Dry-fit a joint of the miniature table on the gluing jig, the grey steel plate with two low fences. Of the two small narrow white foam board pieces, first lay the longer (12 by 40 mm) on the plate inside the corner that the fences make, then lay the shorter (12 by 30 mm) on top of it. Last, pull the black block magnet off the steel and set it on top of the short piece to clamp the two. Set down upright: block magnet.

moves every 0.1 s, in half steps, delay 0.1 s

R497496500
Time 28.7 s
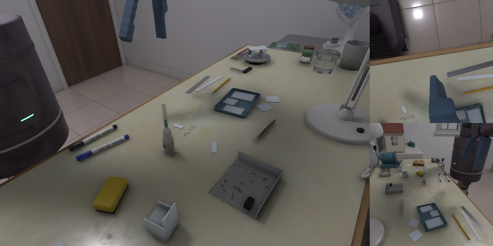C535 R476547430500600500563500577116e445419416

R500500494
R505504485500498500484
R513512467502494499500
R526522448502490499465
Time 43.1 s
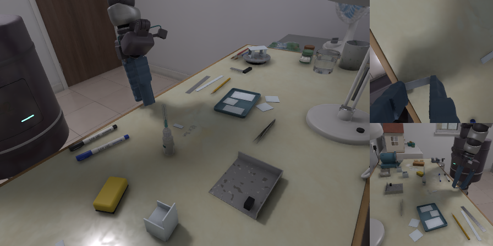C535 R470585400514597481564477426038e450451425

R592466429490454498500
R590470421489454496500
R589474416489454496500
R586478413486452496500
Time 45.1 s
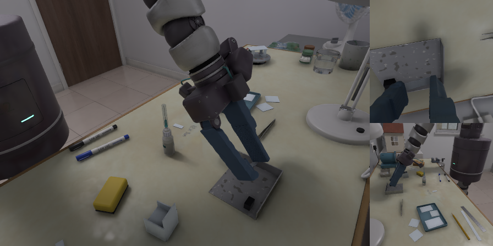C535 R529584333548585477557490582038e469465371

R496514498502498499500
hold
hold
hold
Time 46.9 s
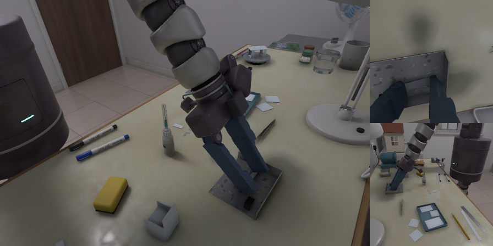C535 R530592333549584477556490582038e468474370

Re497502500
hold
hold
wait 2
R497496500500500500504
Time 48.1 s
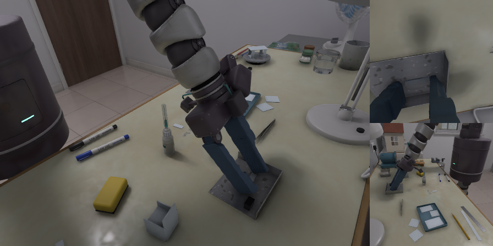C535 R530591333548585477556490582042e468473370

R504480507
R505474509
R501458526
R493444546
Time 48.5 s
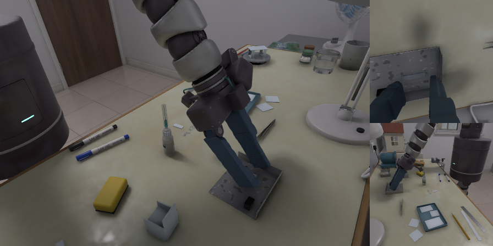C535 R531587335549584477556490582042e469468373

R473444569
R456452586500502500497
R439468588510516502500
R434484582521532503500
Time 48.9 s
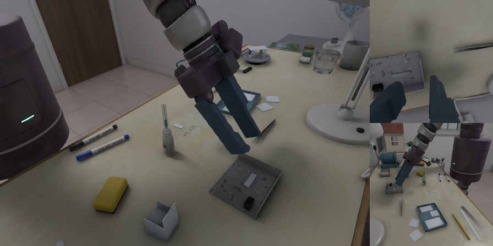C535 R525576351549584477557488581039e464458393

R436498572527542506500e497456527
R438508560528544507500
R443514550527544506500
R445516543527544506497
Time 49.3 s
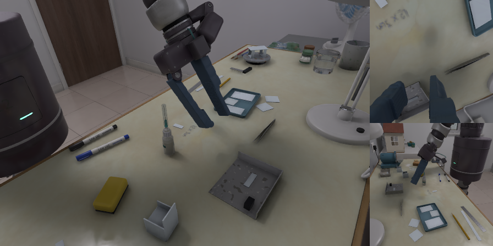C535 R512576365541589480579476556039e462451400

R448518538527546506500
R453520531525546507500
R456522526524546509500
R459522523524548509500
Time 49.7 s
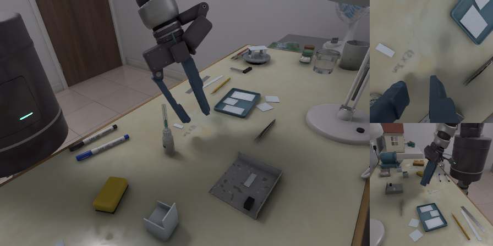C535 R502580373533593483593471522036e463450398

R461522519521548508500
R465522515519548510500
R471522512518548508500
R478522509517548507500
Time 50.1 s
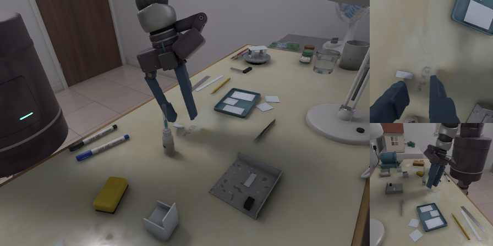C535 R496585376523596487596475487036e466451395

R481520506514542507500
R486516502512534505500
R490512501508524503500
R493508501505514503500
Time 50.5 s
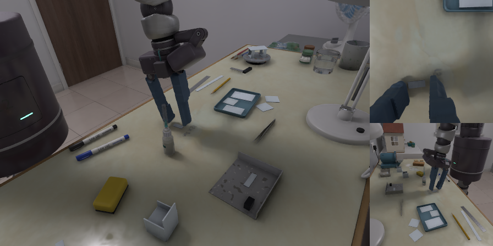C535 R492590378514599491587483453036e469454390

R496502501
R497498500500502500500
hold
hold
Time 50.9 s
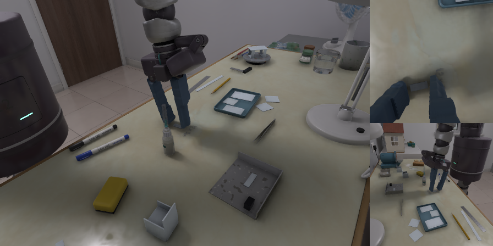C535 R492591378513599492584485449036e470455389

R497502500500500500497
R498506501500502500500
R498508501
R497508503500500500497
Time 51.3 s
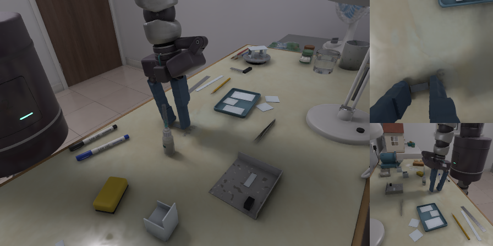C535 R492593378513599491584485448033e471456390

R493506504500500497500
R488500505499500496495
R490500504498500494500
R494502502496502495500
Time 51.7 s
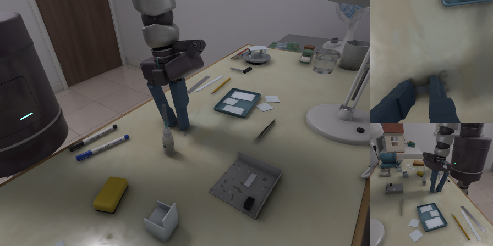C535 R491594379514599491584483448025e470457391

R491502505499504498500
R485502510500506500500
R473502518501510502500
R463502527501514502500
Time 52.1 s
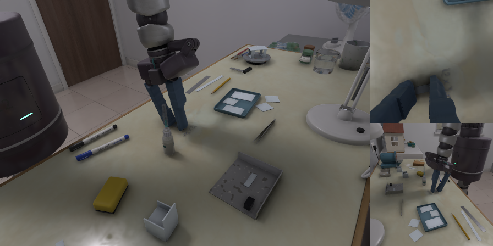C535 R489594379516598489582480447025e469458395

R455502537500518500500
R448502543501520502500
R443502547501518502500
R443502550501516502500
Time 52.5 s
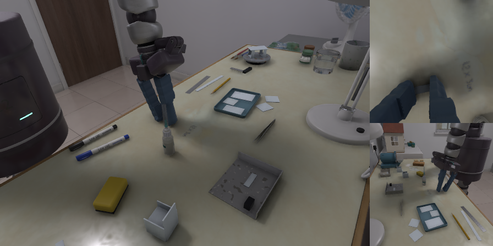C535 R479594387515598487574480436025e463457407

R447502552501512502500
R447502552501508502500
R449502551501506502500
R450502549501504502507
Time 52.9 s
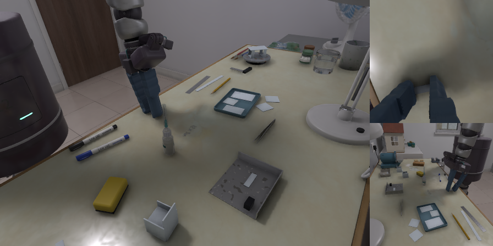C535 R470594397514598485569480431025e458458417

R456504544
R461504537503500503509
R470504529
R477506520501500502500
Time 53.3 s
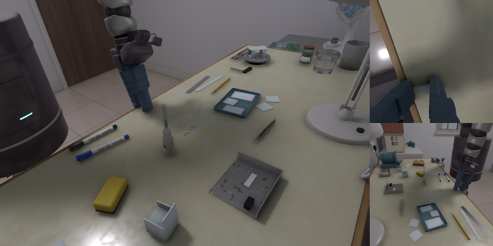C535 R462593405514598485568480430031e452457425

hold
R493502504
hold
hold
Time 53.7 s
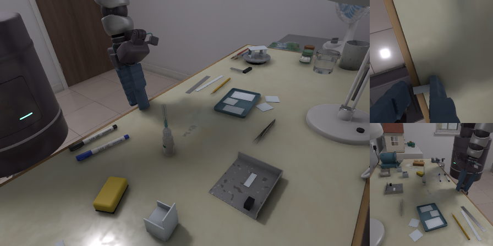C535 R459594407514598485568480430035e450458428

R497502500501500502505
R500500497500500500500
R505496493499502498500
R502496487496504495500
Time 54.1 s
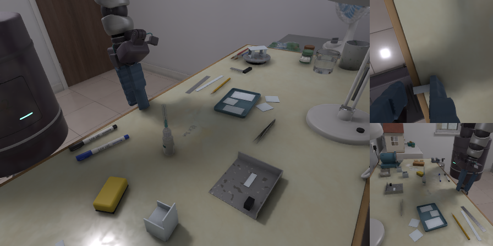C535 R459594407514598485568479430040e450458429

R492496485495506494500
R487496488493506492500
R489496491493506492500
R493498495
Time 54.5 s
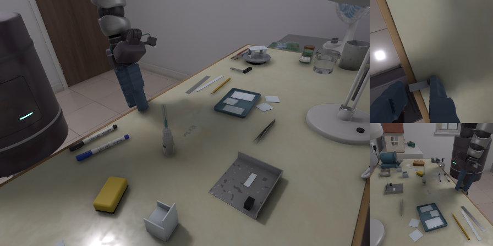C535 R458594405518596480564473428040e447459433

hold
hold
hold
R496498501498504501500
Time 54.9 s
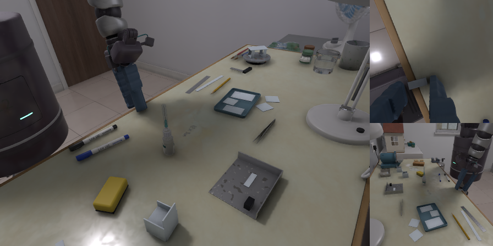C535 R458594404519596479563472428040e446460433

R494498502498508501496
R494500505
R492500507
R492500507500500500496
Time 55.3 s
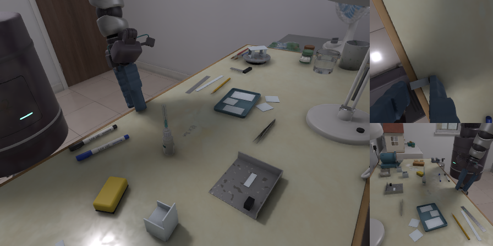C535 R457594405517596478561472426036e445460436

hold
R497500503501498502495
hold
hold
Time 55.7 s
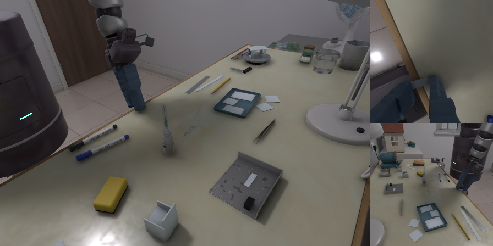C535 R457594406517596478561472426027e444460437

hold
R503488503500500500500
R511474501
R525456489500496500500
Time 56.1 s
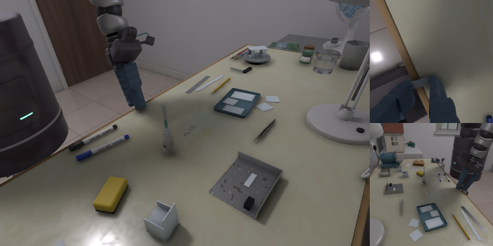C535 R458591406517596478561472426027e443458437

R541446474498490501500
R563442453494476500500
R575448434492464499500
R582456420492460499500
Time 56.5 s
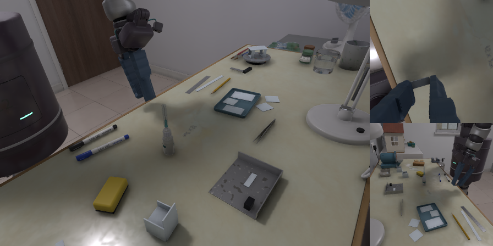C535 R468582399520596478570471434027e445449431

R585464415490458498500
R585472412489456496500
R582478412487456498500
R582482409486454496500
